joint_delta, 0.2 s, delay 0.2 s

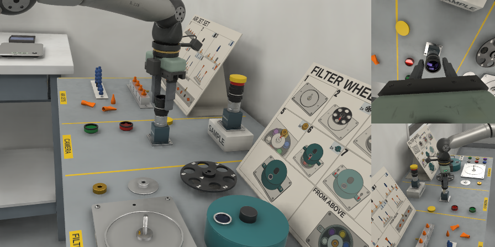R joints 2 55 36 56 -29 77 -171, 692 164 971, 0 0 -100, 33 -94 0, 48. Torso joints 496. Camera 431 -694 1292, 33 86 -39, 94 -32 9

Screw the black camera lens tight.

R499500499500501500503453
